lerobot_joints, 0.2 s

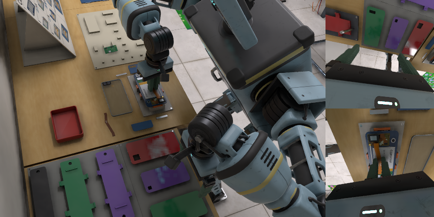R joints 134 25 -92 128 -80 87 2, 350 -62 42, 1 0 -100, 98 19 1, 11. L joints 135 69 -74 123 110 -110 58, 391 327 152, 0 0 -100, 0 -100 0, 110. Torso joints 322. Base. Camera 654 612 867, -29 -55 -79, -93 35 9
{"right_j1.pos": 134.0, "right_j2.pos": 25.4, "right_j3.pos": -91.7, "right_j4.pos": 128.3, "right_j5.pos": -80.5, "right_j6.pos": 86.5, "right_j7.pos": 1.5, "right_grip.pos": 10, "left_j1.pos": 135.0, "left_j2.pos": 69.4, "left_j3.pos": -73.8, "left_j4.pos": 123.2, "left_j5.pos": 109.8, "left_j6.pos": -110.3, "left_j7.pos": 58.1, "left_grip.pos": 100, "t1.pos": 322.3, "forward.pos": 0.0, "left.pos": 0.0, "turn_left.pos": 0.0}

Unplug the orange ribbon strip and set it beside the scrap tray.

{"right_j1.pos": 133.8, "right_j2.pos": 25.4, "right_j3.pos": -91.9, "right_j4.pos": 128.3, "right_j5.pos": -80.7, "right_j6.pos": 86.4, "right_j7.pos": 1.5, "right_grip.pos": 0, "left_j1.pos": 135.0, "left_j2.pos": 69.4, "left_j3.pos": -73.8, "left_j4.pos": 123.2, "left_j5.pos": 109.8, "left_j6.pos": -110.3, "left_j7.pos": 58.0, "left_grip.pos": 100, "t1.pos": 322.3, "forward.pos": 0.1, "left.pos": 0.0, "turn_left.pos": 0.0}
